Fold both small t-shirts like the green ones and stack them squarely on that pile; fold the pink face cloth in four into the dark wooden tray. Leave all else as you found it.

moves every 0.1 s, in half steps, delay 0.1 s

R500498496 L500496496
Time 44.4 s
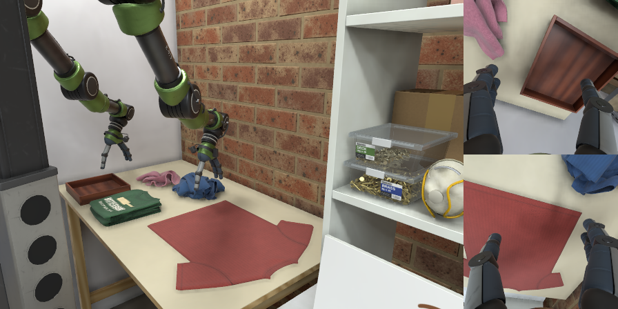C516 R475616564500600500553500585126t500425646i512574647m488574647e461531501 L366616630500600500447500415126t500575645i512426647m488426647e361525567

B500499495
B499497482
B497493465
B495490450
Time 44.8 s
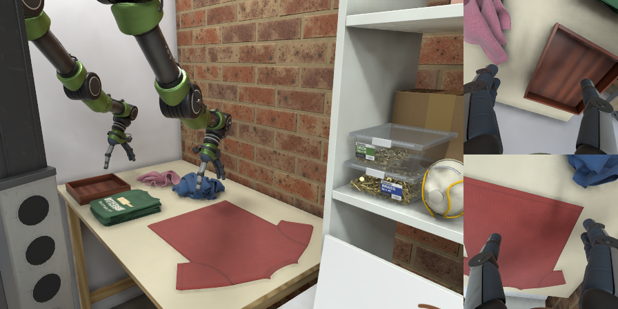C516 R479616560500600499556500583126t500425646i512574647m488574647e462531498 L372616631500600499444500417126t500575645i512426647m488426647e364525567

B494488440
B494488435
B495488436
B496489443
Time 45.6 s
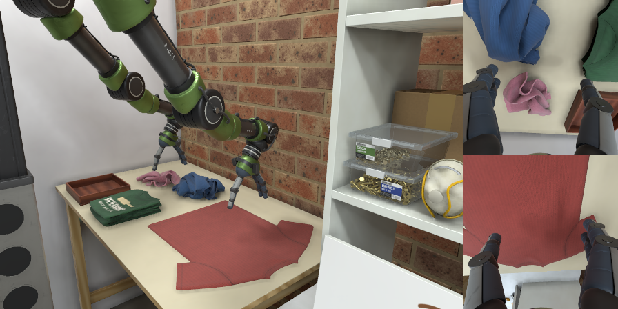C516 R511616518500600500578500562126t500425646i512574647m488574647e476531464 L430615618500600500422499438126t500575645i512426647m488426647e404525560

R497498501
hold
hold
hold
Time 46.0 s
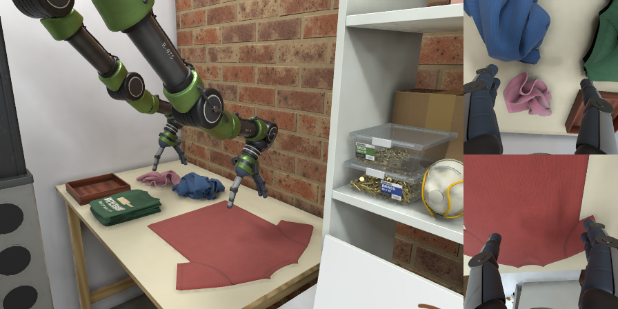C516 R511616519500600500578500563126t500425646i512574647m488574647e476531464 L429616619500600499422500437126t500575645i512426647m488426647e404525560

hold
hold
hold
hold
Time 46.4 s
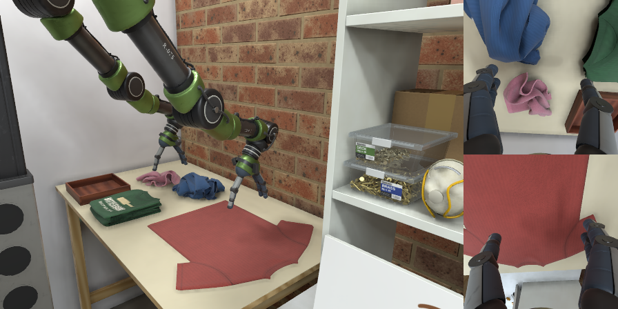C516 R511616519500600500578500563126t500425646i512574647m488574647e476531464 L430616618500600499422500437126t500575645i512426647m488426647e404525560

hold
hold
hold
R500498496501498498500t500508500i500492500m500492500 L492494486503508497500t500491500i500509500m500509500
Rt500512500i500488500m500488500 L486492480504516495500t500488500i500512500m500512500
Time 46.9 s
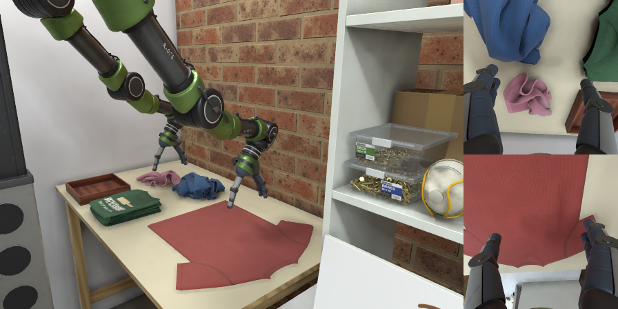C516 R511616519500600500578500563126t500425646i512574647m488574647e476531464 L430616618500600499422500437126t500575645i512426647m488426647e404525560

Rt500511500i500489500m500489500 L487492478504516495500t500489500i500511500m500511500
Rt500510499i500490499m500490499 Lt500489499i500511499m500511499
Rt500511500i500489500m500489500 Lt500489500i500511500m500511500
Rt500511500i500489500m500489500 Lt500489500i500511500m500511500
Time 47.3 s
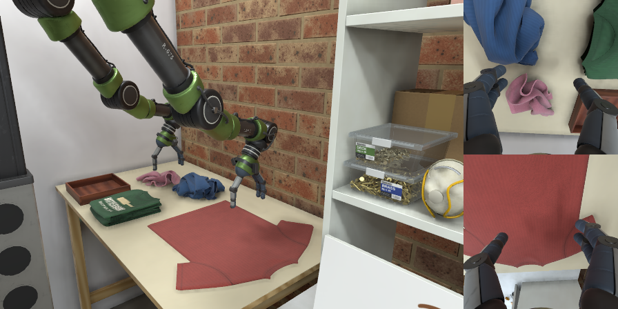C516 R511615519501600500577500563105t500438646i512561647m488561647e476531464 L428615616502600501418503443106t500562646i512440647m488440647e400532553

Rt500512500i500488500m500488500 Lt500488500i500512500m500512500
Rt500511500i500489500m500489500 L499498497t500489500i500512500m500512500
Rt500511500i500489500m500489500 Lt500489500i500512500m500512500
Rt500511500i500488500m500488500 Lt500488500i500512500m500512500
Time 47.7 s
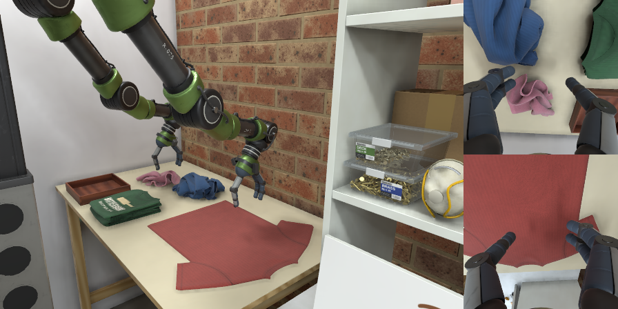C516 R511616519501600500577500563078t500452646i512547647m488547647e476531464 L428615616502600501417503444077t500548646i512454647m488454647e400532553

Rt500511500i500488500m500488500 L496494492t500488500i500512500m500512500
Rt500512500i500488500m500488500 Lt500488500i500512500m500512500
Rt500505499i500496499m500496499 Lt500495499i500504499m500504499
Rt500501500i500499500m500499500 Lt500499500i500501500m500501500
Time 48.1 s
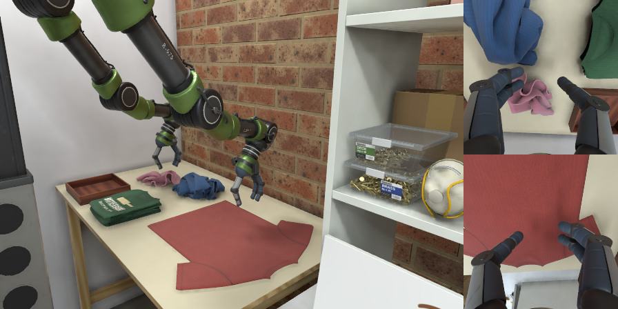C516 R511616519501600500577500563052t500465646i512534647m488534647e476531464 L428614616503600501417503444050t500534646i512467647m488467647e400533552

Rt500504499i500497499m500497499 Lt500495499i500504499m500504499
Rt500517496i500487498m500487498 Lt500483496i500513498m500513498
Rt500504500i500496500m500496500 Lt500497500i500503500m500503500
Rt500510498i500491499m500491499
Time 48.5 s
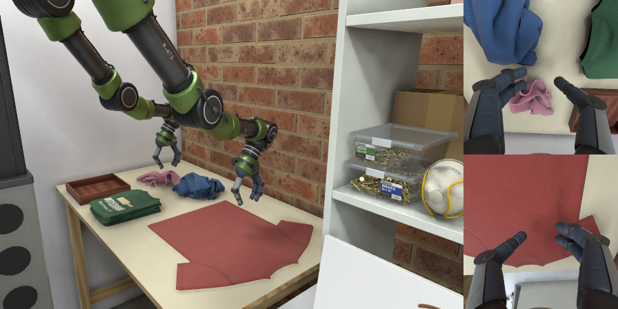C516 R511616519501600500577500563040t500472645i512529646m488529646e476531464 L428614615502600501417503444037t500527645i512473646m488473646e400533552

R501498498503500499500t500494502i500504501m500504501 L496498494503504499500
R505498504509498493500 L489504490509516493500
R510496508514498486500 L481506482517528489500
R514494509518494479500 L474502471519536488500
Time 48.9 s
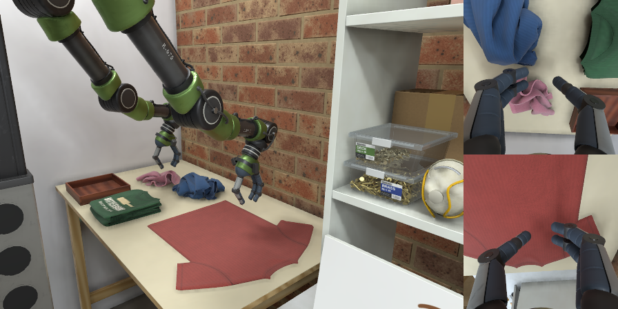C516 R511616520502600501577498563035t500474645i512526646m488526646e475532463 L427615615504600503416504446039t500528645i512473646m488473646e399535550

R514492507519492477500 L471494464521540489500
R513490505520488475500 L467484456521544491500
R513488500518486475500 L465476451519546494500
R510484495516484474500 L465468444517546495500
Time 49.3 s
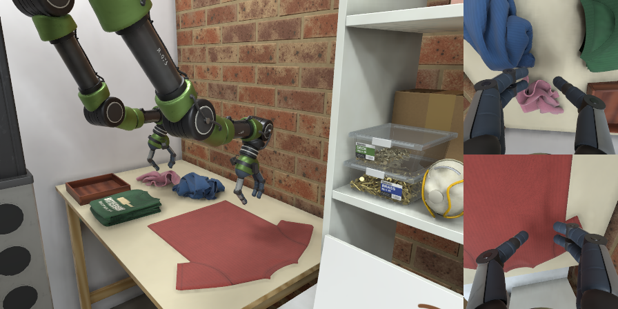C516 R514615522513598512573482565039t500471645i512528646m488528646e470537458 L423615611512599512407515466039t500529645i512472646m488472646e390545535

R508480490514482473500 L464464442513546499500
R504476482512480473500 L463460439511548500500
R500474477510478472500 L463458437509548503500
R498470471508474471500 L464456436507548505500
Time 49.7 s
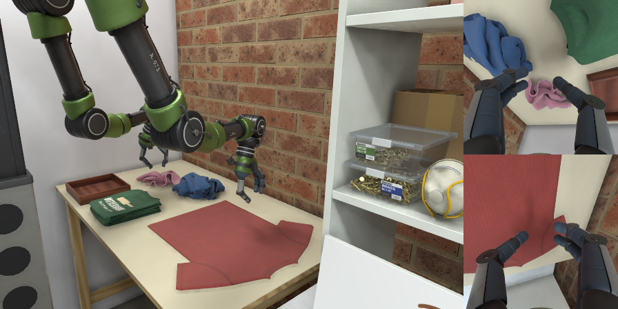C516 R516612521526594522563467570039t500471645i512528646m488528646e464543450 L418609602518597516402519493039t500529645i512472646m488472646e381551519

R492468469506470472500 L467456439504548506500
R486466467503464475500 L468458443504544508500
R482468468499460478500 L472462449502542507500
R480472467496456482500 L474468454501536509500
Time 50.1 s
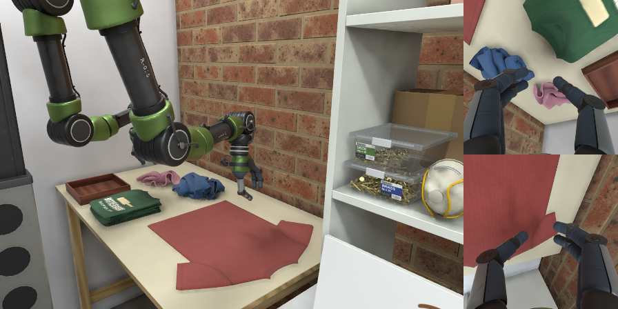C516 R515607517535588531545455577039t500471645i512528646m488528646e456548441 L412603592519597514403516520039t500529645i512472646m488472646e374553507

R478474468495454485500 L477470459499534508500
R476478468492454486500 L478474462499530508500
R476478468490454488500 L479474465499528508500
R475480465487454489500 L480476467499526508500
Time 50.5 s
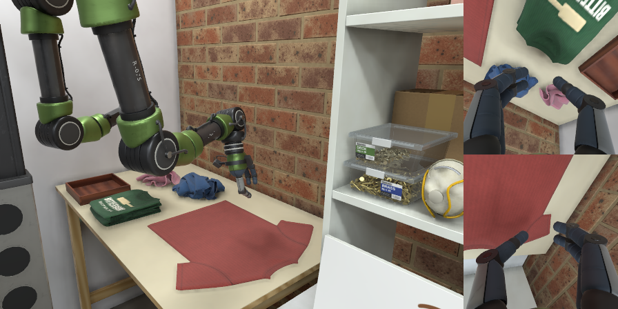C516 R512603513535586537523454586039t500471645i512528646m488528646e451551433 L409598586517598511408512537039t500529645i512472646m488472646e370553500

R475480463484454490500 L481478472499524508500
R475482459484454492500 L481480472499524508500
R474482456481456493500 L482480474499522508500
R474480456481456493500 L484480475499522508500
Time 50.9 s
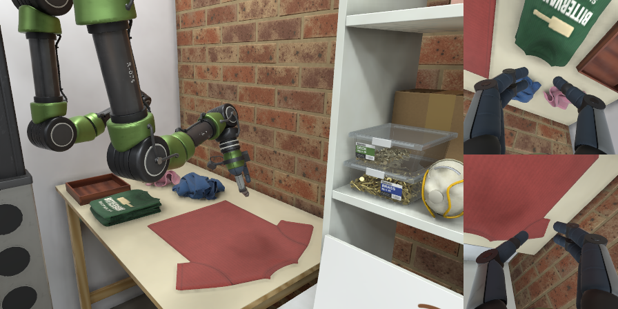C516 R508599506530587539493461592039t500471645i512528646m488528646e447552426 L405594581514599508415508552039t500529645i512472646m488472646e367553495

R473482452479456494500 L483482477497522508500
R474482450477458494500 L485482477497522508500
R475482446474458495500 L485484477497520509500
R476480444474460495500 L484484479497520509500
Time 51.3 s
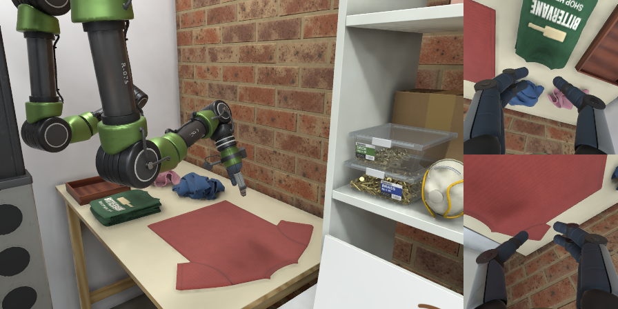C516 R504597499523591536469472591040t500471645i512528646m488528646e443553421 L402591577510599505422505562039t500529645i512472646m488472646e365553492

R476480442474460497500 L486486480497520509500
R478478439472460496500 L485486482497520508500
R479478437470460495500 L485486482497520508500
R480476433469462497500 L485488482497520509500
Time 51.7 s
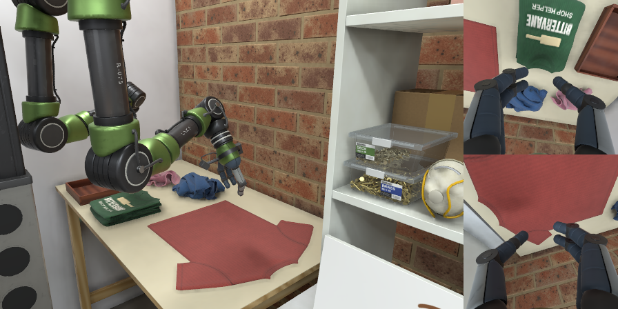C516 R500593490518595527448486584040t500471645i512528646m488528646e440553415 L400589574505600502429502571039t500529645i512472646m488472646e363552490

R482476438471466498500 L488488485497518509500
R486484457479478499500 L491492490
hold
R497496490
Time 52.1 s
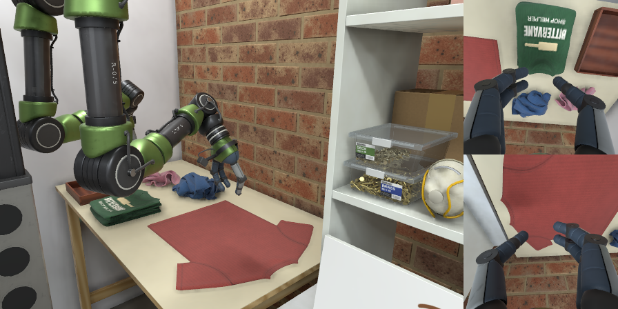C516 R497590480516598515433500574040t500471645i512528646m488528646e437553410 L398587571501600500437500577039t500529645i512472646m488472646e362552488

L499500497500502500500
hold
hold
L499498497
